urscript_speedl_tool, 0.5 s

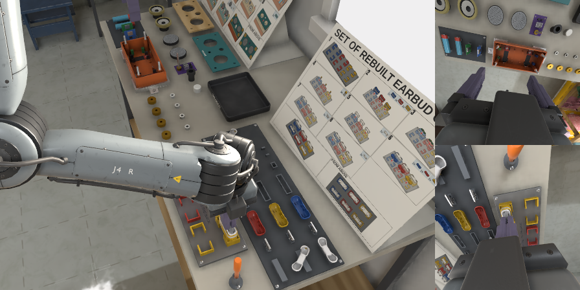R 21 738 441, 0 100 0, -93 0 -36, 3. L -242 606 1039, 0 100 0, 36 0 -93, 94. Base. Camera 1552, 0 75 66, 100 0 0

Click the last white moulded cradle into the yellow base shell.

speedl(in_tool([0.001, 0.003, 0.016, 0.00, 0.01, 0.00]), a=5) # right
rq_move(237) # right
speedl(in_tool([0.000, 0.000, 0.000, 0.00, 0.00, 0.00]), a=5) # left
rq_move(0) # left
set_base([0.000, 0.000, 0.000])
